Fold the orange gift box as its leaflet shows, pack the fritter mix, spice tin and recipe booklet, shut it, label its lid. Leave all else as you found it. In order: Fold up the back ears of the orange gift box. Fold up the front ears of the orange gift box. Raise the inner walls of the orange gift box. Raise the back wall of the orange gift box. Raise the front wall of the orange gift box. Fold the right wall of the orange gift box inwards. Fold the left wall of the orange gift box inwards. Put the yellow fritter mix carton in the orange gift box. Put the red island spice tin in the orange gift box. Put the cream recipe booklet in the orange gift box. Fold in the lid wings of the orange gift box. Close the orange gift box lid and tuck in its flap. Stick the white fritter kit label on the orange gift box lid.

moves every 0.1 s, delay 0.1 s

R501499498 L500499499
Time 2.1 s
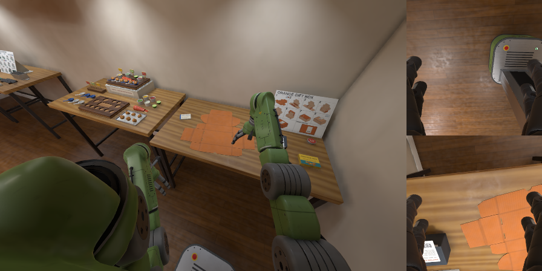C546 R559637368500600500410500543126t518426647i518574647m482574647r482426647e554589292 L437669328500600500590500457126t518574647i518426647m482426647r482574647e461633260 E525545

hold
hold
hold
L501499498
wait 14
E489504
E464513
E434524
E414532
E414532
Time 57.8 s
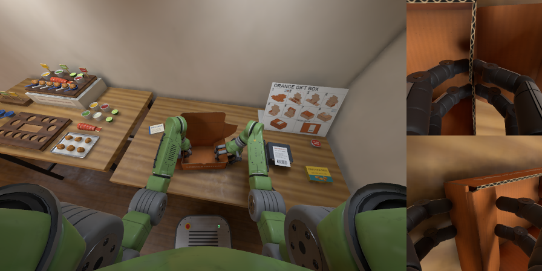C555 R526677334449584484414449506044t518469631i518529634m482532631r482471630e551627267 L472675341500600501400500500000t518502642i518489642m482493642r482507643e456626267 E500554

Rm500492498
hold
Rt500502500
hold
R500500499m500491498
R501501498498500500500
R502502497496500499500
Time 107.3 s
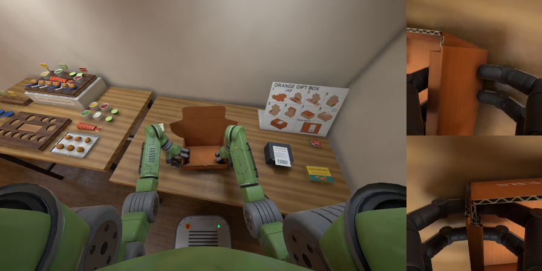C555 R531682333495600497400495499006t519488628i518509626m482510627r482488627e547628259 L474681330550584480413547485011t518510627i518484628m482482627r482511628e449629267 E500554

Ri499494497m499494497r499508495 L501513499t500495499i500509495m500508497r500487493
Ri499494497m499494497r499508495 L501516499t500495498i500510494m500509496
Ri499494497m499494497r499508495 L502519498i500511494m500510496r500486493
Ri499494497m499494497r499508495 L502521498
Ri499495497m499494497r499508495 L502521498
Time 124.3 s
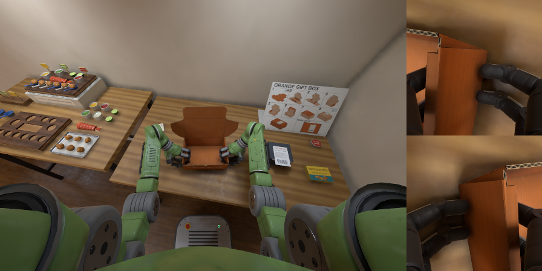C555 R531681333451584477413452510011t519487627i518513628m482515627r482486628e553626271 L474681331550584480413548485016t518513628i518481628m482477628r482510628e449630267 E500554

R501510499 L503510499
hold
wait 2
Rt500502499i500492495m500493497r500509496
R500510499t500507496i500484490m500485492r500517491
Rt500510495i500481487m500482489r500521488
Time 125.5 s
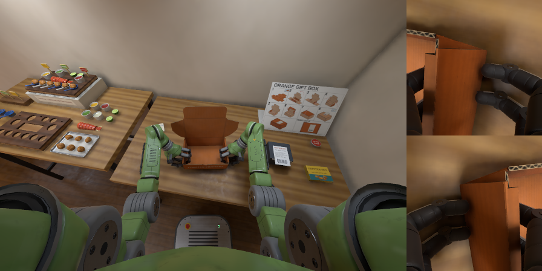C555 R532682334453586478412454509009t519488626i518513628m482514626r482487627e553627272 L474682332550585482413548485020t518515629i518479629m482473629r482509627e449631268 E500554

R500519499e502502502 L504518499
R500521499 L504520499
R500521499 L504521499
hold
R500521499
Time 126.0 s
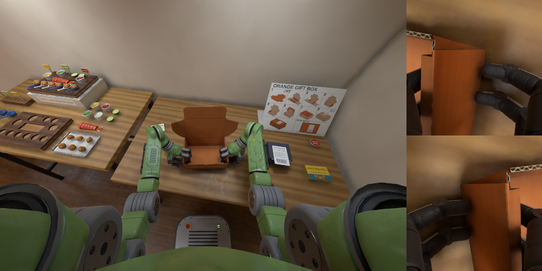C554 R532683336454586479411455509009t519488626i518513627m482514626r482488627e553627275 L474683334549585483413547486020t518515629i518479629m482471629r482508626e450631270 E500554

hold
hold
hold
hold
hold
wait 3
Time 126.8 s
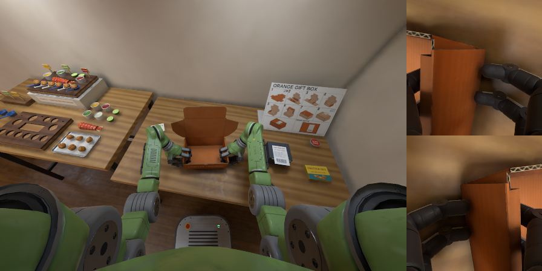C555 R532683336454586479411455509009t519488626i518513627m482514626r482488627e553627275 L474683334549586483413547486020t518515629i518479629m482471629r482508626e449631270 E500554

hold
hold
hold
hold
hold
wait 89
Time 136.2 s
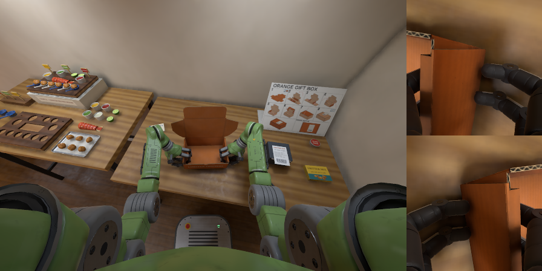C555 R532683336454586479411455508009t519488626i518513627m482514626r482488626e553627274 L474683334549586483413547486020t518515629i518479629m482471629r482508626e449631270 E500554

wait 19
L504519498
R499517498t500506498i500484491m500486493r500516492 L503514498t500501500m500505500r500502502
R499514498t500504499i500487493m500489495r500513494 L502508498t500506501i500497501m500503501r500510504
R499510498t500503499i500489494m500491496r500511495 L502503498t500512502i500494501m500502501r500517504
R500507498t500502500i500491495m500492497r500510496 L501498498t500512502i500494502m500501501r500519504
R500507498t500501500i500492496m500493498r500509497 L500496498m500500501r500520503
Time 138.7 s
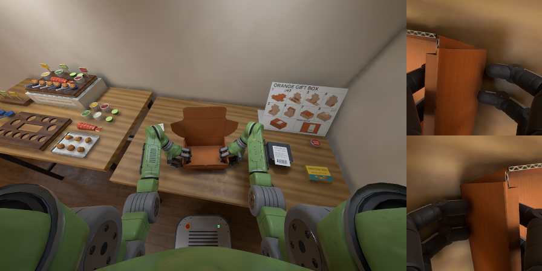C555 R531682333453585477412454509010t519487627i518513628m482514627r482487627e552626271 L474681330550584480413548485037t518527631i518473630m482472630r482521629e449630266 E500554

Ri500493496m500494498r500508497 L500496499t500503500r500517503
Rt500501500 L500496500i500499500r500512501
Ri500494496m500495498r500507497 L500495500t500500499r500504500
Ri500494497 L500494500501500502500r500497500
Rr500506498 L500493501503501505500r500494500
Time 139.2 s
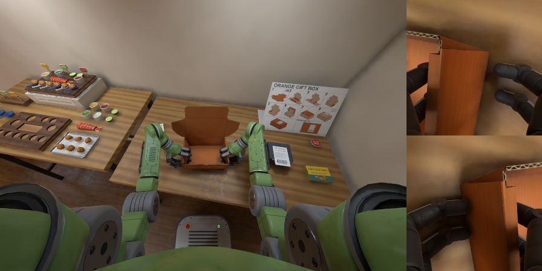C555 R531682333451584477413452510010t519487627i518513628m482514627r482488627e553626271 L474678330548585480412546485040t518528630i518472631m482471631r482532631e449629266 E500554

Rt500500501 L500489501506502508500m500502499
L499486502508502511500
Rm500496498 L498484502508502514500
Ri500495497 L498482502509502515500m500503499
L498478502508502514500
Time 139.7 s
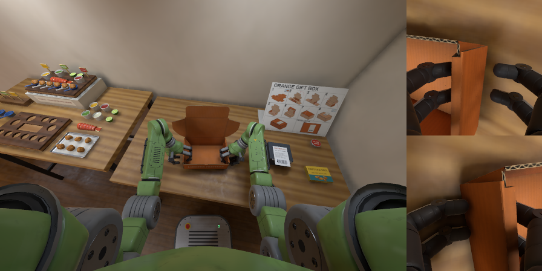C555 R531682333451584477413452510011t519487628i518513628m482515627r482488627e553626271 L473669332526596493404526495040t518528630i518472631m482471631r482528631e451627262 E500554

L497473503506501513500
L496469504504500510500m500502499
Rm500496499 L495467504503500508500m500500499
L495465504502501507500m500499500
L496467504502501507500
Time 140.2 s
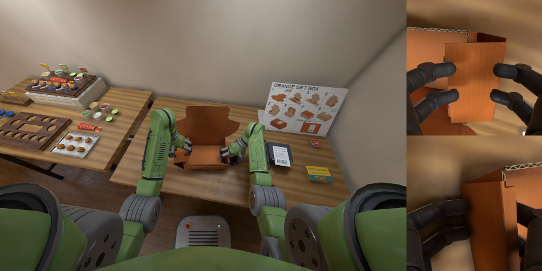C555 R531682333451584477413452510011t519487628i518513628m482515627r482488627e553626271 L471653334511599499401511497040t518528630i518472631m482473630r482528631e453617263 E500554

L498480503501500504500m500499501
hold
hold
hold
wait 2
L500501501
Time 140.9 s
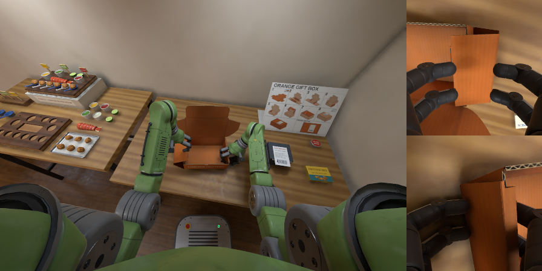C555 R531682333451584477413452510011t519487628i518513628m482515627r482488627e553626271 L470648334507600500400507497040t518528630i518472631m482472631r482528631e454613264 E500554

hold
hold
hold
L517503504500500503500t500502500i500498500m500497500r500502500
L535505507500500506500
L543505508500500507500t500502500i500498500
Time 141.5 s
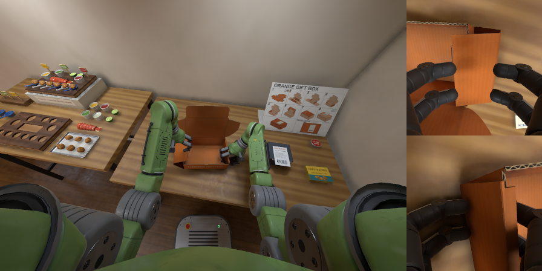C555 R532682333451585478413452510011t519487628i518513628m482515627r482488627e553626271 L475649336504600500400504497042t518529630i518471631m482471631r482529631e457613267 E500554

L542505508500500507500
L538508508500500506500e520497517
L533512508500500506500e518496514
L524519507500500505500e515499510
L515526507501500505500e511506507
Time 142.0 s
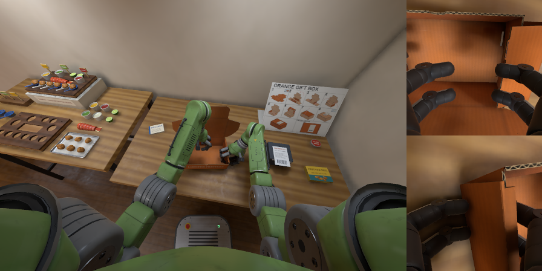C555 R531682333451584477413452510011t519487628i518513628m482515627r482488627e552626271 L495654340491600499400491497045t518530630i518470631m482469631r482530631e467612275 E500554

Re501503502 L504526506501500503500e505512504
L496521503500500502500
L488515501
L483510500
L480504499
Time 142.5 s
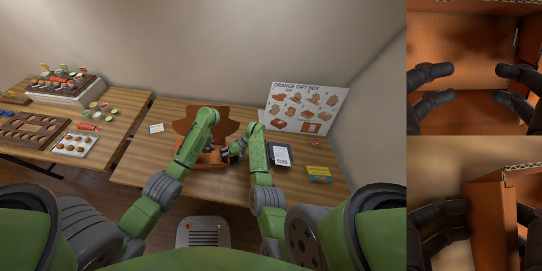C555 R531681333451584477413452510011t519487628i518513628m482515627r482488627e552626271 L494664342486599499401486497045t518530630i518470631m482469631r482530631e467616275 E500554

L480498499
L480496500
L479496500500500499500
L479497499500500498500
L478498499500500497500
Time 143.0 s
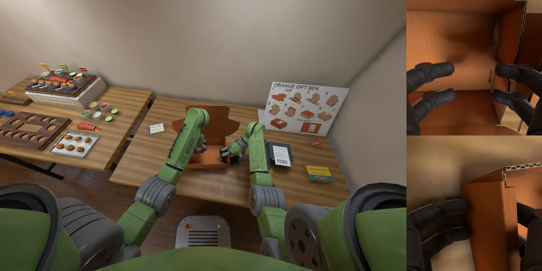C555 R531681333451584478413452510011t519487628i518513628m482515627r482488627e552626271 L482663341488599499401488497045t518530630i518470631m482469631r482530631e462616272 E500554

L478498499500500497500
L479498499500500497500
L479498500500500497500
L480498500500500497500
L487499500
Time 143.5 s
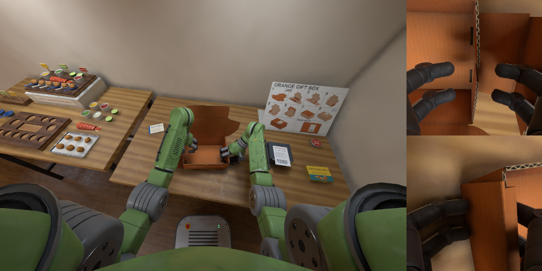C555 R531681333452585478413452510011t519487628i518513628m482515627r482488627e553625271 L472662341493600500400493497045t518530630i518470631m482469631r482530631e457617269 E500554

hold
L500501500500500500500
hold
hold
L503507500500500498500t500496500i500503500m500503500r500497500
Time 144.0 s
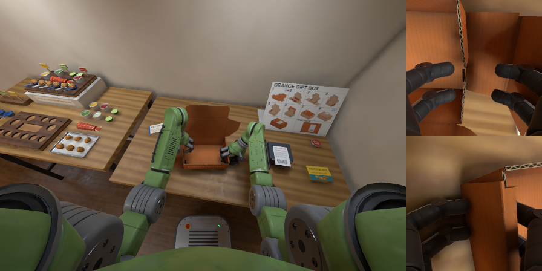C555 R531681333451584478413452510011t519487628i518513628m482515627r482488627e553625271 L470662341495600500400495497045t518530630i518470631m482469631r482530631e456617268 E500554

L505514501500500497500t500493500i500505500m500505500r500495500
L506516501500500496500t500494500i500505500m500505500r500495500
L505514501i500505500m500505500r500495500
L503511501501500498500i500505500m500505500r500495500
L502510500t500499500i500505500m500505500r500495500
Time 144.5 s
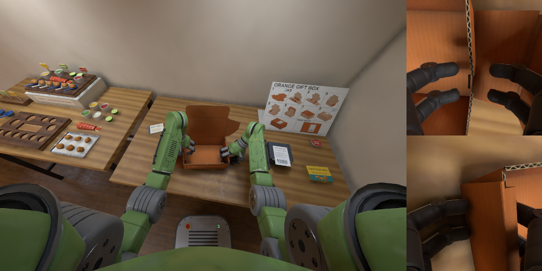C555 R531681333451584477413452510011t519487628i518513628m482515627r482488627e553626271 L473670341500600500400500497030t518523630i518477631m482477631r482523631e456621268 E500554

L501509499t500498500i500505500m500505500r500495500
L501508500t500497500i500505500m500505500r500495500
L501506500t500497500i500505500m500505500r500495500
Lt500496500i500505500m500505500r500495500
Lt500496500i500505500m500505500r500495500
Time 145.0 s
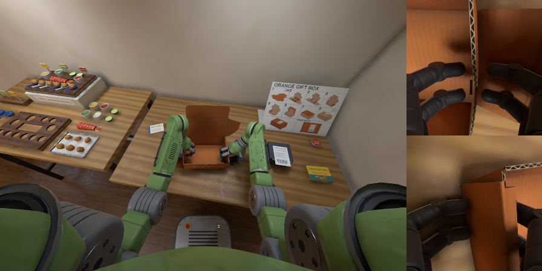C555 R531681333451584477413452510011t519487628i518513628m482515627r482488627e553625271 L473673341500600500400500497020t518520631i518484631m482483631r482516631e456623268 E500554

Lt500496500i500505500m500505500r500494500
Lt500496500i500505500m500505500r500494500
Lt500496500i500505500m500505500r500494500
Lt500496500i500505500m500505500r500494500
Lt500496500i500505500m500505500r500495500
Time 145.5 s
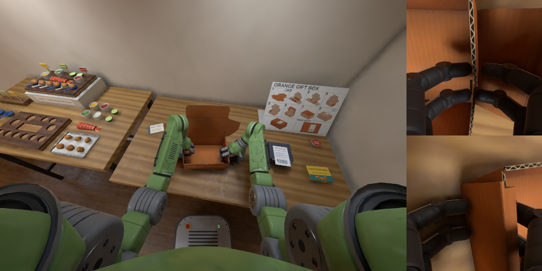C555 R531681333451584477413452510011t519487628i518513628m482515627r482488627e553625271 L473673341500600500400500497006t518513631i518491631m482490631r482508631e456623268 E500554

L499503500t500495500i500505500m500501500r500499499
L499506500t500495500
L499507500t500500499i500501499m500503498r500497498
L500507500t500495495i500511492m500513492r500487492
L500507500t500488491i500520485m500521485r500478485
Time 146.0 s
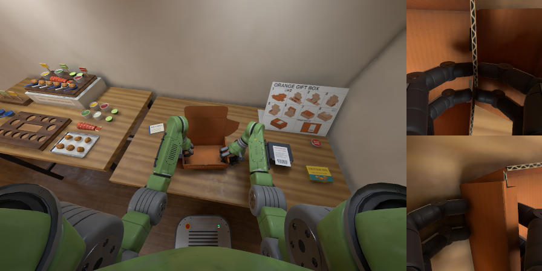C555 R531681333452585478412453510011t519487628i518513628m482515627r482487627e553625271 L473675341500600500400500497000t518510630i518495630m482492630r482507631e456624267 E500554

L500508500t500484488i500524480m500526480r500474479
L499508500t500484489
L499508500t500485489i500524481
Lr500475480
L498508500
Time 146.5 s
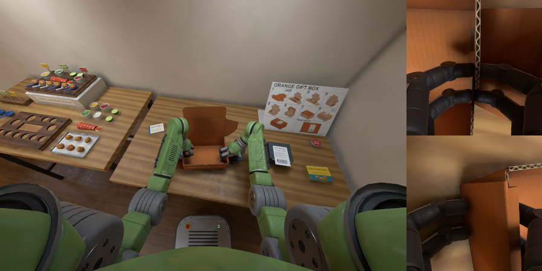C555 R531681333452585477412453509011t519487628i518514628m482515628r482487627e552625272 L473676342500600501400500496000t518509629i518495629m482492630r482506630e456625268 E500554

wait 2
L498510500t500487491i500521485m500523484r500477483
L498512500t500489493i500518487m500520487r500480486
L498513500t500490494i500517489m500518489r500482488
L498515500t500491495i500515490m500517490r500483489
L498516500t500492495i500514491m500516491r500484490
L498516499t500493496i500513492m500515492r500485491
L498515499i500513493
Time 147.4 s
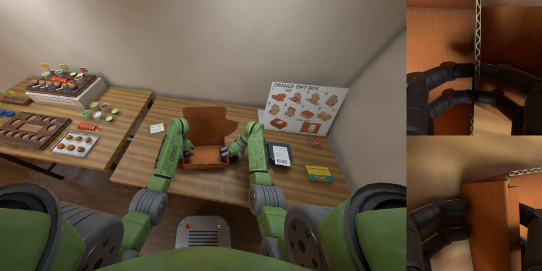C555 R531681334452585477412453509011t519487628i518514628m482515628r482487627e552625272 L473678342500600502400501497000t518509629i518494629m482492630r482506630e456626268 E500554

Lr500486492
Lt500493497i500512494m500514493
hold
Lt500494497r500487493
R500510497
R501513497
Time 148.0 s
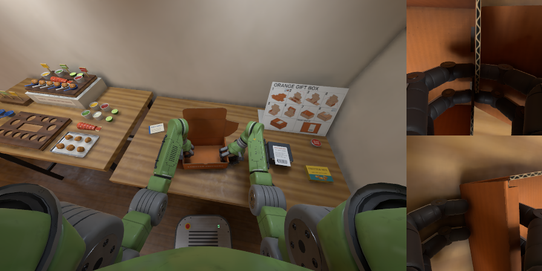C555 R531681334453585478412453509011t519487628i518514628m482515628r482487627e552626272 L473678342500600502400500497000t518509628i518495629m482492630r482506630e456626268 E500554

R501516498
R501518498
hold
hold
R501518497
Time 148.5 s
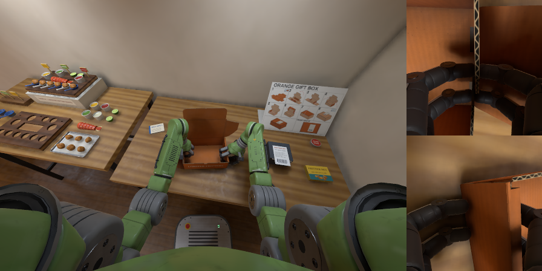C555 R531682334453586479412454509011t519487628i518514628m482516628r482488626e553626272 L473678343500600502400500497000t518509628i518495629m482491630r482506630e456626269 E500554

R501519497i500494498r500505500
Rr500504500
hold
Rt500498501i500497499m500497500r500502502
Rt500496501i500500501m500500501r500499503
Rt500496501
Ri500499500
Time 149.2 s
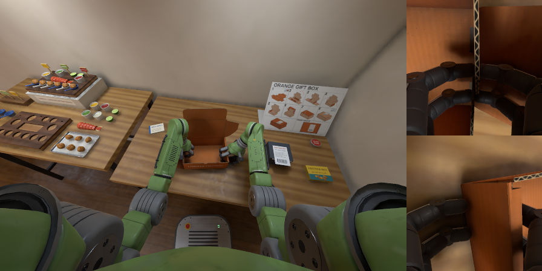C555 R532682334453586479412454509015t519484629i518515629m482520629r482489626e553626272 L473678343500600502400500497000t518509628i518495629m482492630r482506630e456626269 E500554

hold
hold
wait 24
L499508499t500495498i500509496m500511495r500489495e500497499
L499505499t500498499i500504498m500505498r500496498
L499502499t500501500i500500499m500500499r500500499
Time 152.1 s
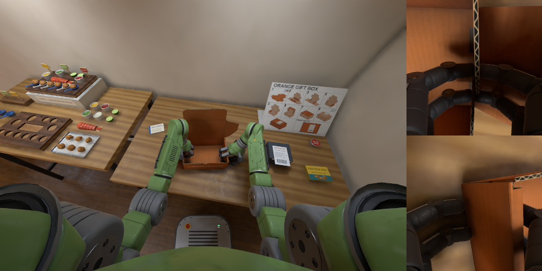C555 R532683334453586479412454509017t519483629i518515629m482521629r482489626e553627272 L473679342500600501400500497000t518510629i518494629m482492630r482506630e456626268 E500554

L500499500i500499500m500499500r500501500
L501499501t500502500i500498500m500498500r500502500
L501499502t500503500i500498500m500498500r500502500
L501493502t500506500i500493500m500494500r500506500
L501486502t500513501i500487501m500489500r500514500
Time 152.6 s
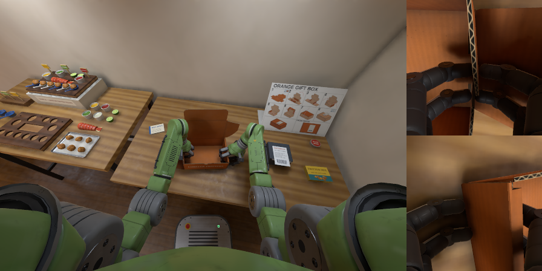C555 R532683334453586480412453509017t519483629i518515629m482521629r482490626e553627271 L473677342500600501400500497006t518513629i518491629m482488630r482509630e456625268 E500554

R499518497 L501483502t500520500i500482501m500485500r500518500
L500483502t500521500i500483501m500485500r500517500
L500482502t501518500
L499481502499500500500t501512501m500494501
L496476499499500498500t501507502i500497500
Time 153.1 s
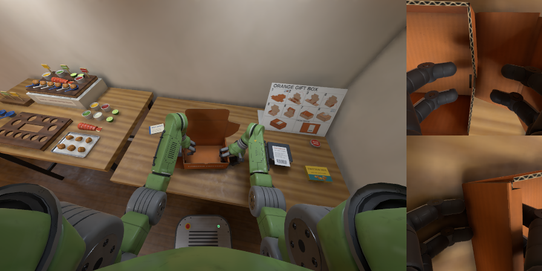C555 R532683334452585480412453509017t519483629i518515629m482521629r482491626e553627272 L473667341500600501400500497054t519541630i518471630m482471630r482530630e456621269 E500554

L493471496499500496500t500500502
L491468494499500495500t500494502
L491469494500500494500t500492501
L495481498t500492500
Lt500495499
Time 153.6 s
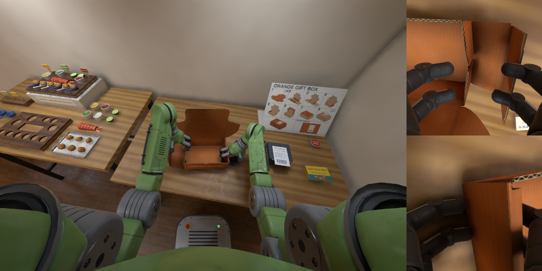C555 R532683334452586480412453509017t519483629i518515629m482521629r482491626e553627272 L469651338509600501400509497049t519534632i518470630m482470631r482530630e454614266 E500554

Lt500496498
L500502503t500497499
hold
hold
L501502503
hold
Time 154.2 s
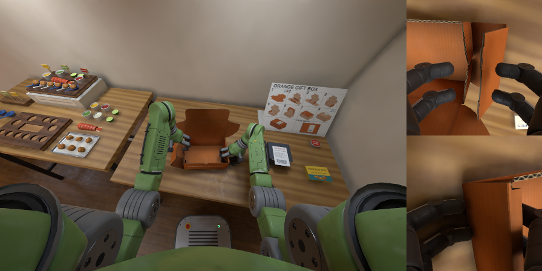C555 R532683334452585480412453509017t519483629i518515629m482521629r482491626e553627272 L469651338508600501400509497045t519531631i518470630m482470631r482530630e454613266 E500554

hold
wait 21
R498518497 L478502501498500499500e494502498
R497518497 L456503499497500498500e489501497
R496518497 L447504498497500498500e487500498
R496517497 L448507498498500498500e488501501
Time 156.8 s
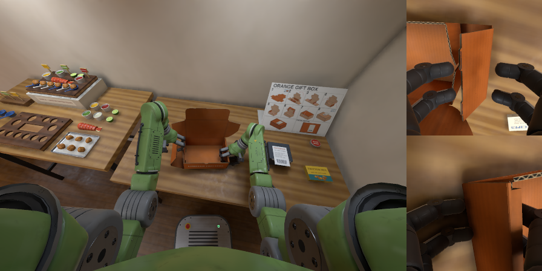C555 R532683334452586480412453509017t519483629i518515629m482521629r482490626e553627272 L454652336511599498401511496045t519531631i518469630m482470631r482530630e450614265 E500554

R496517497 L456518498498500497500e489505499
R496517497 L465530498497500497500
Ri500499499 L477539498497500497500
L488544498498500497500
L497544498498500497500
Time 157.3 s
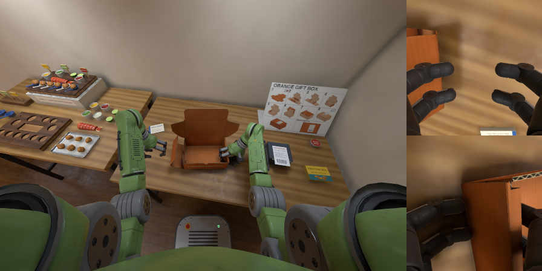C555 R531683334452586480412453509016t519483629i518515629m482520629r482490625e552627271 L438665334517598495402517496045t519531631i518469630m482470631r482530630e445620265 E500554

L503540499498499496500
L512528498498499496500
L519514498498499495500
L523501499498499491500
L523491501498499488500
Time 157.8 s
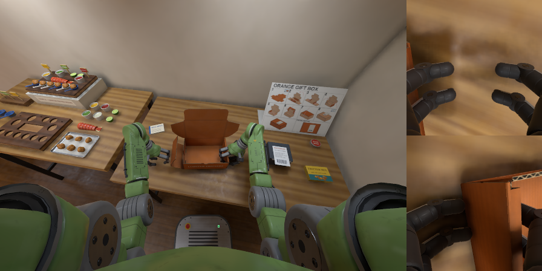C555 R531683334453586480412453509016t519483629i518515629m482520629r482489625e552627271 L443679331526596491403525494045t519531631i518470630m482470631r482530630e446627264 E500554

L521488502499499485500
L519488503500498483500
L519489503500498482500
L519489503501498482500e497501499
L522490503501498482500e499502497
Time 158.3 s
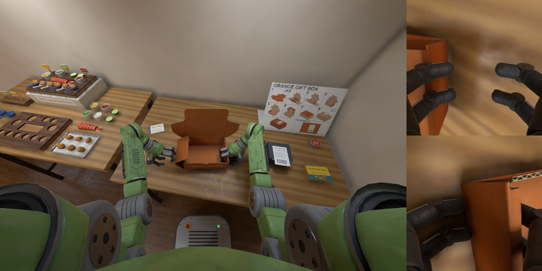C555 R531683334452586480412453509016t519483629i518515629m482520629r482489625e552627271 L455672331553584492415552491045t519531631i518470630m482470631r482530630e445627264 E500554

L524492503501498484500
L527495503501499490500m500499500
Re501502505 L528497504502500497500e506512494
L527499504501500504500m500499500
L526500505500500508500
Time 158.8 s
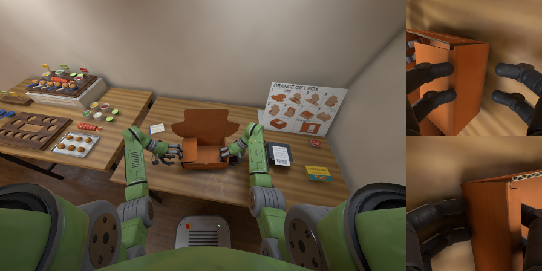C555 R531682334452586480412453509016t519483629i518515629m482520629r482489625e553626271 L469667332567574495426566492045t519531631i518470630m482471630r482530630e447630262 E500554

L524504505499501509500m500495502
L519508505498501509500
L510512505496501507500m500499501
L503517504495501505500
L501519503495500504500m500501500
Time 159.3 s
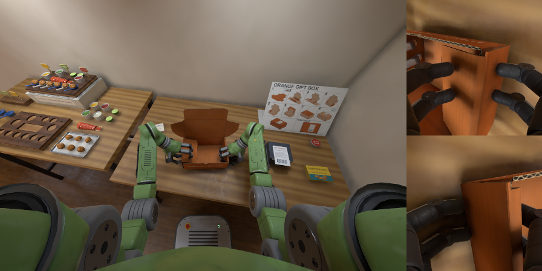C555 R531682334453586480412454509016t519483629i518515629m482520629r482489625e552626271 L478670333555583491417554491046t519531631i518470630m482468631r482530630e449630264 E500554

L501518503495500503500t499499500
L501512502
Lm500501500
hold
hold
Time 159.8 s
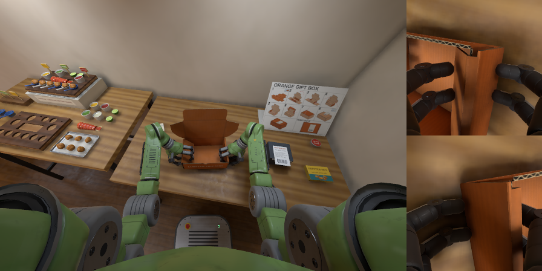C555 R531682334453586480412454509016t519483629i518515629m482520629r482489625e552626271 L478676333552584487415551489046t518531631i518470630m482469631r482530630e450631266 E500554

Lm500501500
hold
hold
Lm500501500
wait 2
Lt501498499
Lm500501500
Lt501498500
hold
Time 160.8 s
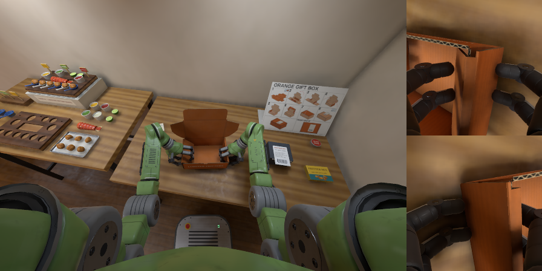C555 R531682334453586480412454509016t519483629i518515629m482520629r482489625e552626271 L478676333552584487415551489045t519530630i518470630m482470631r482530630e450631266 E500554

hold
Lm500501500
hold
hold
hold
Lt499499500
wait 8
L499502502499500501500i500503500r500498500
L498503501497500501500i500505500r500495500
L498503501497500500500
L498502501497500500500i500505500m500501500r500496500
